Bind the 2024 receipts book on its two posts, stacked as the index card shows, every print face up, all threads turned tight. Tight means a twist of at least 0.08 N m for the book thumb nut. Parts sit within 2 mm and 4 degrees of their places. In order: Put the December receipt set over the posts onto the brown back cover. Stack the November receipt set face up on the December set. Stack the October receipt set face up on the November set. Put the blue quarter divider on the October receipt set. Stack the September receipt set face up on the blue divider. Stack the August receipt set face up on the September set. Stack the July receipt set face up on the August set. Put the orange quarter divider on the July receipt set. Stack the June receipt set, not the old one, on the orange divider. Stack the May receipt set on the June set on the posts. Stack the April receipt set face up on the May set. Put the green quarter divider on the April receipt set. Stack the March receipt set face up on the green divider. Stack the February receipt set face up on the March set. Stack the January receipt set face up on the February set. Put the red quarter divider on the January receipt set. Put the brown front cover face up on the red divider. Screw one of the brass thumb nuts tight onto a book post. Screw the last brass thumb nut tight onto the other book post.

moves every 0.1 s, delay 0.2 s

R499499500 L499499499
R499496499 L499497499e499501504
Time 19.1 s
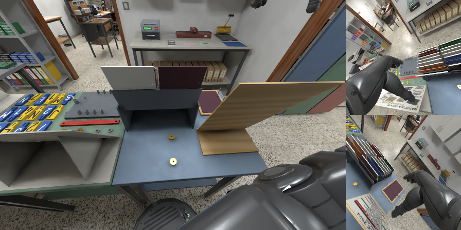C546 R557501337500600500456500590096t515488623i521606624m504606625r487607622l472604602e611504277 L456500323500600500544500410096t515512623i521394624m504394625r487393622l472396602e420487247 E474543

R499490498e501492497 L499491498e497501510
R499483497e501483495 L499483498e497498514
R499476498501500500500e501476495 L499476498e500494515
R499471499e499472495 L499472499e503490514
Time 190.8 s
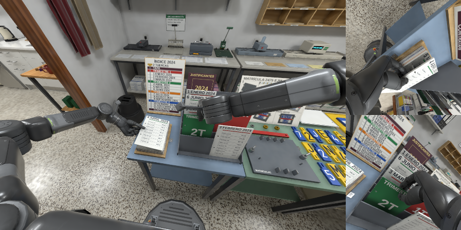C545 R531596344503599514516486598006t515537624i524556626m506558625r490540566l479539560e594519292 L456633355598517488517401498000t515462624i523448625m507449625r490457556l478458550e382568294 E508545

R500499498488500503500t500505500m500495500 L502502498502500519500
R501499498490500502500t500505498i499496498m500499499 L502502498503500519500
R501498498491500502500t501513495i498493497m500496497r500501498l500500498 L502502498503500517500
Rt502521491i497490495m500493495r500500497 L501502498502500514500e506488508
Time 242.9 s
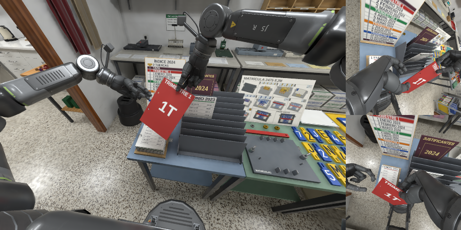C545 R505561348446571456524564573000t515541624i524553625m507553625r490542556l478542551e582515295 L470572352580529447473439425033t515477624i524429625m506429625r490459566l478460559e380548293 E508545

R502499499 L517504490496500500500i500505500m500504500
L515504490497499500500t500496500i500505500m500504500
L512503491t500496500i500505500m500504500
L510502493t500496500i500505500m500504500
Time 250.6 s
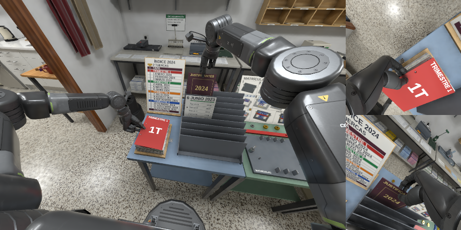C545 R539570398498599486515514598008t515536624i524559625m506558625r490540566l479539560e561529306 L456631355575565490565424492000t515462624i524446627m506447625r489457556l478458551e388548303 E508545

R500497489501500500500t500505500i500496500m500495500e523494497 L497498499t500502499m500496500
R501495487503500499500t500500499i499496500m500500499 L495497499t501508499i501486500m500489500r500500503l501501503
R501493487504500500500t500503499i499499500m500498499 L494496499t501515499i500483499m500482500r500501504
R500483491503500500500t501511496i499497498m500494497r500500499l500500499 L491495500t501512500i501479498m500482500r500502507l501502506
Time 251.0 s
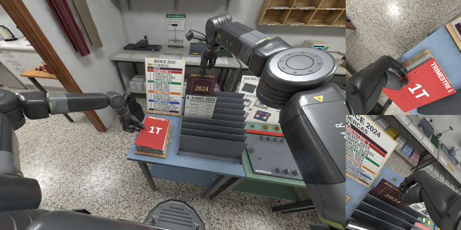C545 R538570396498599483515517597000t515539625i524555625m506554626r490540566l479539560e562529306 L455631355575565490565424492004t514464625i524445626m506445625r489457556l478458551e388548302 E508545

R500470495503500500500t502520493i498494497m499491496r500500497l500500497 L488494500i499485498m500492500l500501503
R499458498503500499500t502524490i498491496m499489494 L484487501t500501501i499498500m500500501r500499503
R500451497504500499500t502522491i498490496r500500497l501500497 L483481501501501499500i499504502r500500502l500500502
R501447496506500500500r500500497l501500498 L489472501504505496500i500505501r500500502
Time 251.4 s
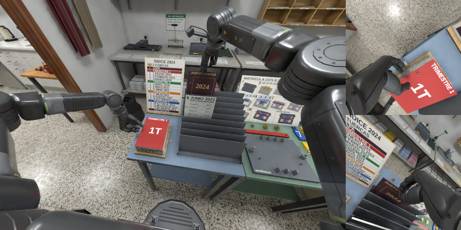C545 R538564393498599488515513598000t515540624i524554625m507553625r490540565l479539559e568524303 L451629355575566490565425492037t515477624i524425624m506426625r490459563l478461556e385548300 E508545

R502448494507500499500l501500498 L496466500507509493500e489493486
R501449492508500499500r500500497l500500498 L501462499508511492500l501500502
R500449490508500499500 L503461499509512491500r500501501
R500451489509500499500r499500497l500500498 L505465499509512491500
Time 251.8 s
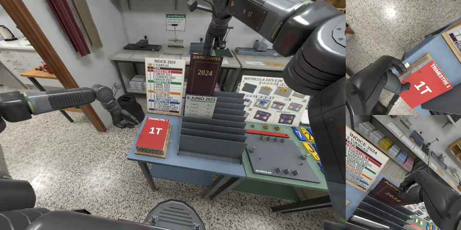C545 R538547393499600494515506599000t516541624i524554625m507553625r491540562l479539556e565516300 L446621356577563489562423486034t515477625i523429625m506429626r490459565l478461558e381546294 E508545

R501452489509500499500 L508469499509512491500
R503461487503502502500r500501498l500501498 L511473498508512491500
R504472484496504506500 L514476497508512491500
R500490480490505510500 L515478498508512491500
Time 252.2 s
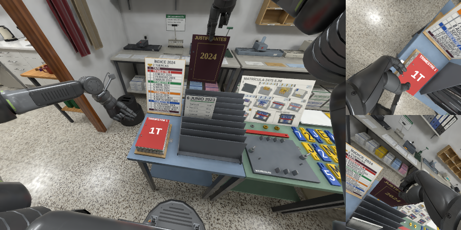C545 R538524390501600507515493599000t516541624i524554625m507553625r490540558l479540553e565508295 L448605356582554483546419465033t515477625i523429625m506429626r490460566l479461559e377546289 E508545

R495506477487505511500r499501499l500501499 L516479498509511491500
R487522474486505511500 L516479498509511491500
R480532472486505511500 L517478497509512491500
R476537470486506511500r500501499 L517478497509512491500
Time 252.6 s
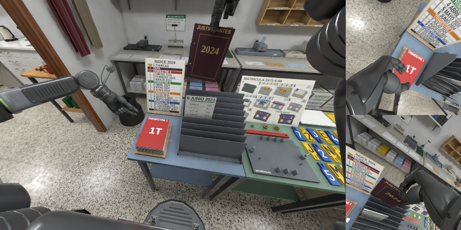C545 R537519382490599497522505597000t516541624i524554625m507553625r490541557l479541552e563505294 L454596355585546474529419449033t515477625i523429625m506429626r490460566l479461559e377546288 E508545

R474537470486506512500 L516478497508512491500
R473537470486505512500 L516479497508512490500
R473538471486505511500e515513503 L516478497509512490500e503499505
R474538471486505511500e514513503 L517479497509512491500
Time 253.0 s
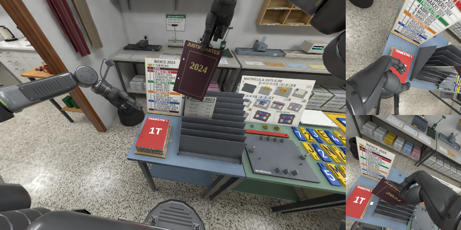C545 R527533371474594480527527592000t516541624i524554625m507553625r490542556l478541551e573509294 L460588354585539465509423436033t515477625i523429625m506429626r490460566l479461559e377547288 E508545

R474537471487505511500 L516478497508512491500
R475537471487505511500 L516479497508511491500
R477534473487505511500 L515481498507510492500
R481528477489504509500 L512485498506508494500
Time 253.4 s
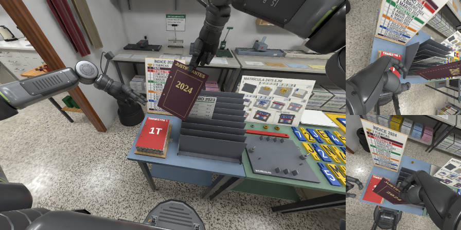C545 R515548359458584465527548583000t516541624i524554625m507553625r490542556l478541551e580514296 L466579353583533455488432428033t515477625i523429625m506429626r490460566l479461559e378547291 E508545

R486520482492503506500 L509488498505506495500
R493511489496501503500 L505493498
R498503495499500502500 L502496498501501499500
hold
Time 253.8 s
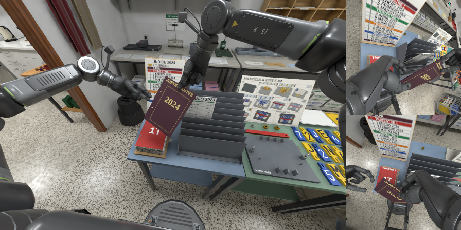C545 R506560349446572456525563573000t516541624i524554625m507553625r490542556l478541551e584521297 L470573352580529448473440425033t515477625i523429625m506429626r490460566l479461559e380548293 E508545

hold
L502499499
hold
R501499499
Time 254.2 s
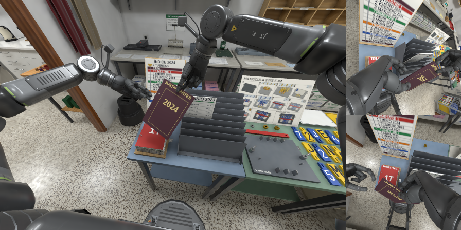C545 R505561348445571456525564573000t516541624i524554625m507553625r490542556l478541551e584522298 L471572352580529447472441424033t515477625i523429625m506429626r490460566l479461559e380548293 E508545

L501499499
hold
L502499499
hold
hold
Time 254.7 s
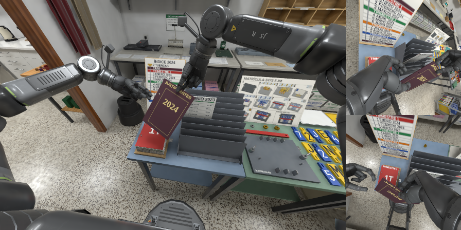C545 R505561348445571456525564573000t516541624i524554625m507553625r490542556l478541551e584522298 L471572352580529447472441424033t515477625i523429625m506429626r490460566l479461559e380548293 E508545

hold
L507504497499502498500t500494500i500504501m500505500
L513508495499503496500
L517510494499503496500t500494500i500504500m500506500
L516507494499502497500t500494500i500507500m500506500
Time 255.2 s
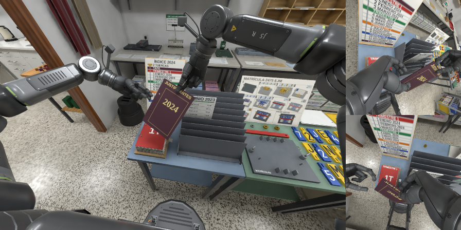C545 R505561348445571456525564573000t516541624i524554625m507553625r490542556l478541551e584522298 L472573352580528447471441425031t515476625i523430625m506430626r490460566l479461559e381548294 E508545

L514505493499501498500t500495500m500506500
L511502492t500494500i500506500m500506500
L507501494t500494500i500507500m500506500
L503500496t499494500i500506500m500506500
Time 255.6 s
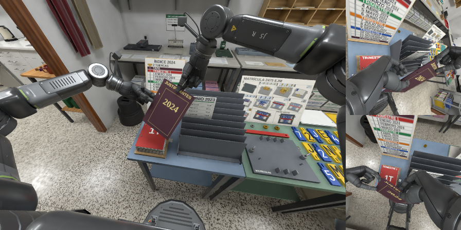C545 R505561348445571456524564573000t516541624i524554625m507553625r490542556l478541551e584522298 L478576350579523444465441427016t515468625i524437626m506438626r490460566l479461559e382551296 E508545

Lt499494499i500507499m500506499
L501499499t500494499i500507499m500506499
Rm498490496r500501500 Lt501494498i500504499m500503499
Lt501488495i499505498m500505497r500500497l500500498
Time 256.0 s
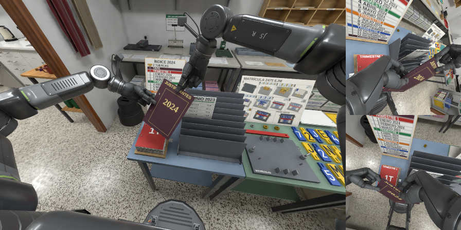C545 R505561348445571456525564573000t516541624i524554625m507553625r490542556l478541551e584522298 L479577349579523444465441427002t515462625i524445626m506445626r490460566l479461559e382551296 E508545

Lt502481493i498507497m499507496
Lt502482493i498508497r500500497l501500497
Lr500500497
L501498498m500508496l501499498
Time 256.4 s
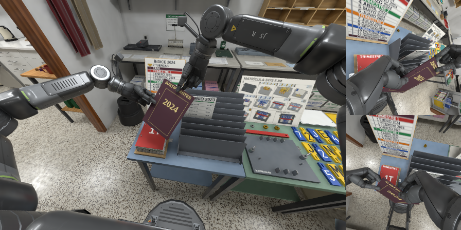C545 R505561348445571456524564573000t516541624i524554625m506553626r490543556l478541551e584522298 L479577349579523444465441427000t515460624i524447625m506446625r490460564l478461558e382551296 E508545

Lr500500497l501499498
hold
Li497508496r500499497l500500498
hold
Lr500499497l500500498
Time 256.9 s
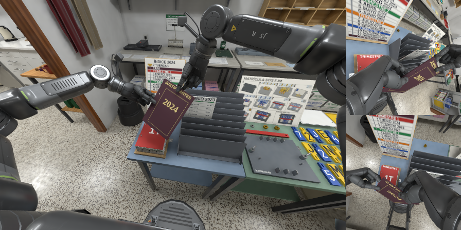C545 R505561348445571456524564573000t515541624i524554625m506552626r490543556l478541551e584522298 L479577349579523444465441427000t515460624i524447625m507447625r490460560l479460554e382551296 E508545

Rt500511496i499495498m500496498 L500499498
R500500498t499500500i500499500m500499500 L500500498
Rt500499500i500501500m500501500 L499501497t502484494r500499499l500499499
R500500498t500499500i500502500m500502500 L498502497
R502498499t500499500i500503500m500502500 L497504496
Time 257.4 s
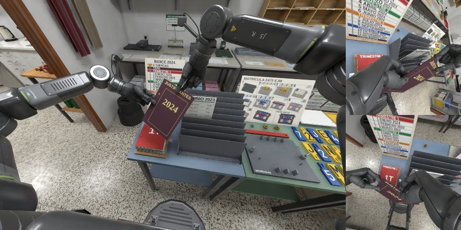C545 R505561348445571456524564573000t515539625i524554625m506553626r490543556l478541551e584522298 L479577348579523444465441427000t515459624i523447625m507446625r490459557l479460552e382551296 E508545

R505495501t500498500i500503500m500503500 L495506494i499508497r500498499l500499499
R508490504t500494499i500506500m500507499r500498503l500499501 L492510492499500500500
R510488505i500504500r500497504l500498505 L488516491497499501500e492503490
R513489503502500499500m500504500r500497504 L486522493493496501500e493503491
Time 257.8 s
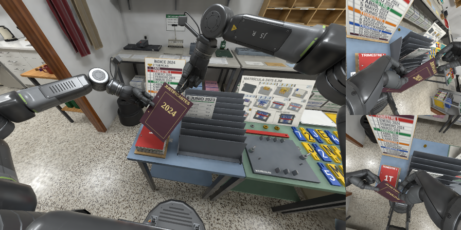C545 R506561349445571456524564573006t515537625i524558625m506556626r490543556l478541551e584522298 L477580347579523444465441427000t515460624i523446625m506447625r490457556l478458551e381552295 E508545

R519492498504499497500r500499505 L487523499488493502500
R525495492506498495500i499500500r500500504l501500502 L489524503484491502500
R529498488508498494500r500501503l501500502 L489523505483490503500
R530501486509498494500r500500502 L489524504483490503500
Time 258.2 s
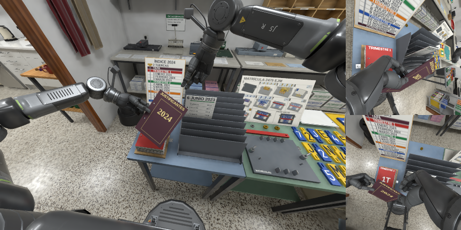C545 R512557350448574458526561575015t515532624i524561625m506562626r490540562l478539556e586520296 L472588346583518447471432433000t515460624i524446625m506447625r490457556l478458551e379553291 E508545

R531501486510498494500r500500502l500500502e526492480 L488524504483490503500
R530501486509498494500r500500502 L488524504483490502500
R530500485509497493500 L488524504482490502500
R530501485509497493500 L488524504482491503500
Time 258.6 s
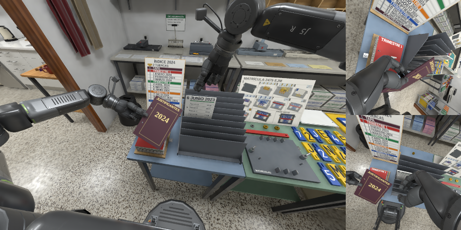C545 R524558345455583467528548583015t515532624i523561625m506562626r490540565l479539558e596518289 L467598349589509456483416448000t515460624i524446625m506447625r490457556l478458551e378555291 E508545

R530501486510497493500 L488524504483491503500
R531501486509498493500 L489524504483490503500
R531501485509498493500 L489523504483490503500
R531501485509498494500 L489523504483490503500
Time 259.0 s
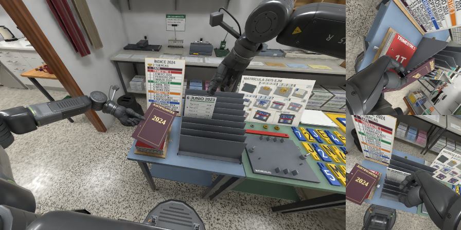C545 R536559341465591477529534589015t515532624i523561625m506562626r490540566l478539559e607517281 L462608351594503467491405469000t515460624i524446625m506447625r490457556l478458551e379558292 E508545

R530502485509497494500 L489522504484490502500
R530502485509497493500e521504473 L490522503485491502500e503513502
R530502485509498493500 L492522502489494503500e504514503
R529501486509498493500 L496520501493496504500
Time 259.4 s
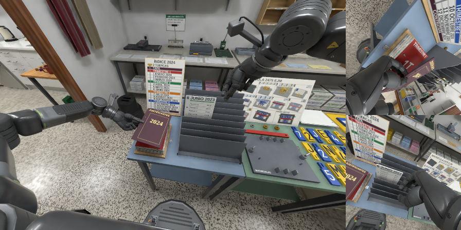C545 R548560336473596488528520594015t515532624i523561625m506562626r490540566l478539559e616519271 L457618354598500480498400491000t515460624i524446625m506447625r490457556l478458551e380560294 E508545

R530501485509498494500 L498518500498498504500
R530502485509497494500 L500513499500499505500
R531502485510497493500 L501506499501500507500
R530502485510498493500 L502500499502500511500m499506497
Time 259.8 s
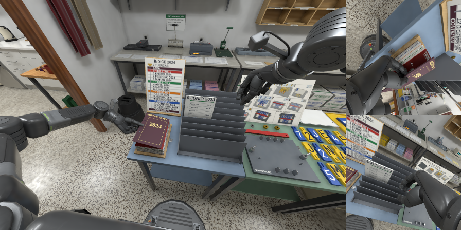C545 R561561331483598500527505596015t515532624i523561625m506562626r490540566l478539559e624522260 L455626355599503485503400500000t515460624i524446625m506447625r490457556l478458551e382564295 E508545

R530502485509498493500 L501499499503500515500
R530503486509498493500 L501498499503500518500
R530503486509498493500 L501497499503500519500
R529503486509498494500 L502497499503500519500
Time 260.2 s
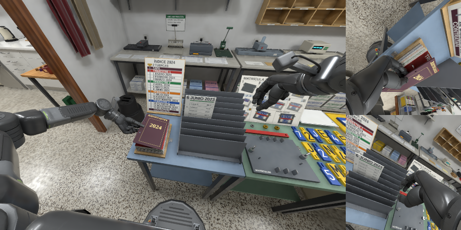C545 R573562326492599513523489597015t515532624i523561625m506562626r490540566l478539559e631530248 L455628355597520485520402497000t515460624i523447625m506447625r490457556l478458551e382561296 E508545

R528502486509497494500 L502496499503500520500
R526502488508498494500 L502496499503500520500
R523502489507498495500 L502497500503500519500e512481512
R519501491506498496500 L502498500502500517500
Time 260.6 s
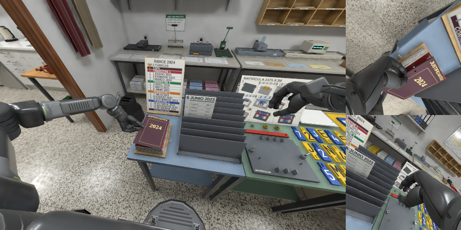C545 R585563321500597526518475595015t515532624i523561625m506562626r490540566l478539559e636541233 L455628355588546487545411493000t515459624i524446625m506446625r490457556l478458551e383554298 E508545

R515501493505499497500 L501498500502500514500
R509501496503500497500 L501499499501500509500
R503500498 L500499500i498510496m500509495
R500499499 L499499500500500501500
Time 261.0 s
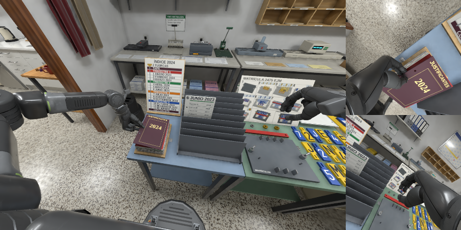C545 R592564318505594533515466593015t515532624i523561625m506562626r490540566l478539559e637550223 L455628355576564489564423490000t515459624i524445626m506445626r490457556l478458551e387548302 E508545

L499500500
hold
hold
hold
R499499501 L499500500
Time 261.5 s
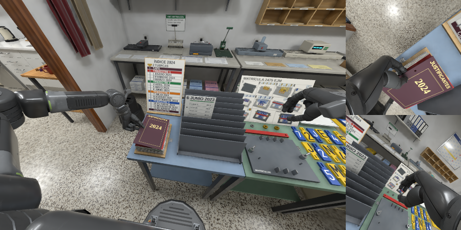C545 R593564318506594534515466593015t515532624i523561625m506562626r490540566l478539559e637551221 L456628355575565489565424490000t515459624i525445626m507445626r490457556l478458551e388547303 E508545

R498499501 L499500501
L499500501
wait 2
L500501499500498501500
L500502499500497501500
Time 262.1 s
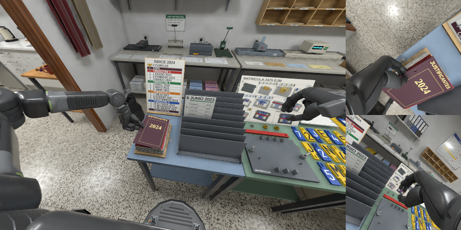C545 R593564318506594534515466593015t515532624i523561625m506562626r490540566l478539559e637550222 L455628355575565489565424490000t515459624i525445626m507445626r490457556l478458551e388547303 E508545

hold
Lt502486495i497511496m498510495
hold
hold
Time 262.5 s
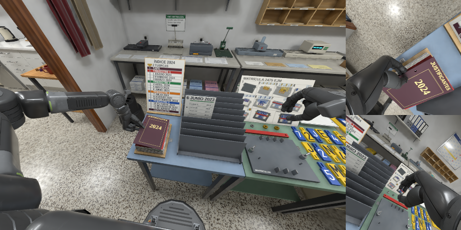C545 R593564318506594534515466593015t515532624i523561625m506562626r490540566l478539559e637550222 L455629355575566490565424492000t515459624i525445626m507445626r490457556l478458551e388548303 E508545

L501500499501498500500
L501500498501496500500
hold
hold
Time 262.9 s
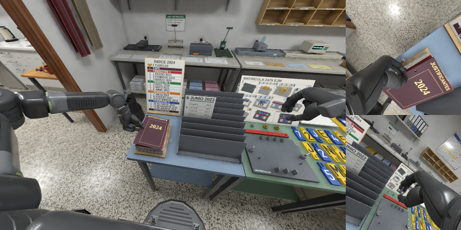C545 R593564318506594534515466593015t515532624i523561625m506562626r490540566l478539559e637550222 L456629355575565492565424493000t515459624i524445626m506445626r490457556l478458551e388548303 E508545

hold
L500500500500499501500
L500500501500498501500
L500501501t503486495i497512495
L499503500
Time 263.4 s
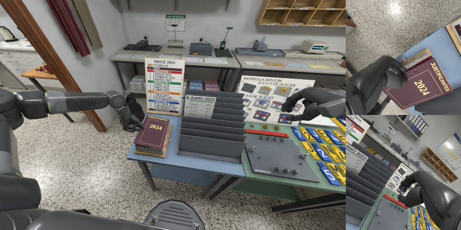C545 R593564318506594534515466593015t515532624i523561625m506562626r490540566l478539559e637550222 L456629355575565494565424494000t515459624i524445626m506445626r490457556l478458551e387548302 E508545

L499504500
L499504500
hold
L500502500
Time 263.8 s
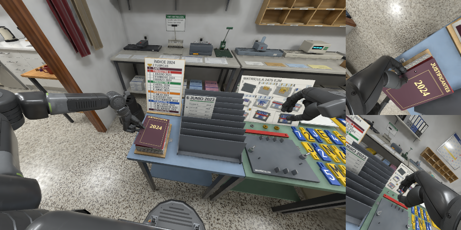C545 R593564318506594534515466593015t515532624i523561625m506562626r490540566l478539559e637550222 L456630355575565494565424495000t514459624i524445626m506446626r490457556l478458551e387548303 E508545

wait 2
Lt502492498i498506498m500504498
L499501500t500499500i500501500m500499500
Lt500501500i500499500
L498501500t500501500i500499500m500498500
L497500500t500502500i500498500m500497500
L495500500t500502500i500497500m500496500
L493499501t501508499i500492499m500489500r500502504l500502503
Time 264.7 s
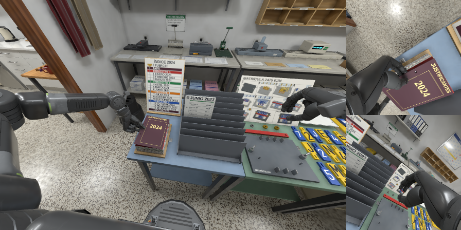C545 R593564318506594534515466593015t515532624i523561625m506562626r490540566l478539559e637550222 L455630355575566495565425495003t514463625i524443626m506446626r490457556l478458551e387548303 E508545

L491497501t501515499i501486500m500482500
L489495501t501517499i501480499m500479499r500502507l501502506
L487493501t500511500i499485500m501484499r500500504l501500504
L484487501500501500500i499494500m501495500r500500504l501500502e493494492
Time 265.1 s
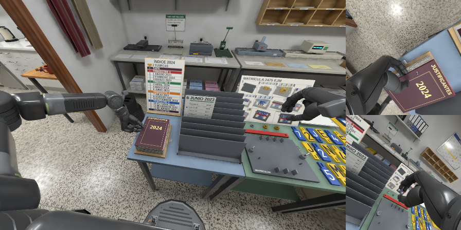C545 R593564318506594534515466593015t515532624i523561625m506562626r490540566l478539559e637550222 L452629355575566495566425495026t515474624i525433625m506431625r490459559l478460553e386548301 E508545

L483479501501503501500i499501501m500502501l500500502e492491490
L488471501504508504500m500504501r500500502e494486491
L496467500506513507500l500500502
L502463501508515508500r500501501
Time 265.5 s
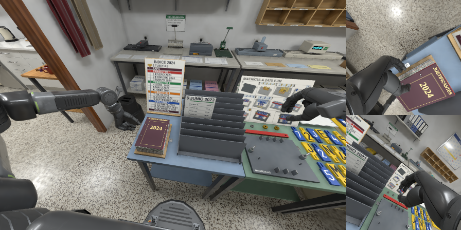C545 R593565318506594534515466593015t515532624i523561625m506562626r490540566l478539559e637550222 L446624356574567493566426492042t515481624i524424626m506424625r490459564l478460557e383546298 E508545

L503466500508516508500r500501501
L498471498508516509500l500501501
L491479495507516509500
L481490491507516508500
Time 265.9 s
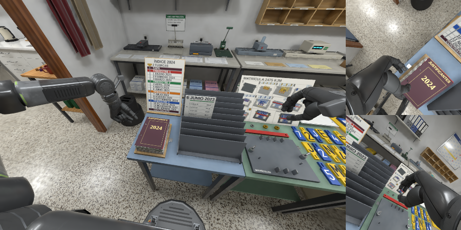C545 R593564318506594534515466593015t515532624i523561625m506562626r490540566l478539559e637550222 L446610356564576486570435470041t515481624i523425626m506425625r490460565l478460559e382540296 E508545

L472500488508516508500
L466507485508516508500l501500500
L465509484508515508500
L465510484507516508500
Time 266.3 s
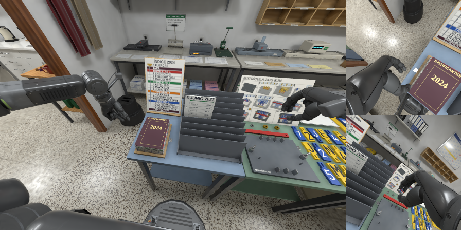C545 R593564318506594534515466593015t515532624i523561625m506562626r490540566l478539559e637550222 L437607352551584482568448448041t515481624i523425626m506425625r490460566l478461560e378539290 E508545

L465510484507516508500
L465510484508516508500
L465510483508515508500
L465510483508515509500
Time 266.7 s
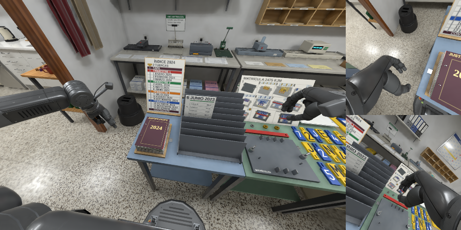C545 R593564318506594534515466593015t515532624i523561625m506562626r490540566l478539559e637550222 L422612345537591482559462429041t515481624i523425626m506425625r490460566l479461560e370545277 E508545

L464511483507515509500
L465511484507516508500
L465511484508516508500
L465510484508516508500
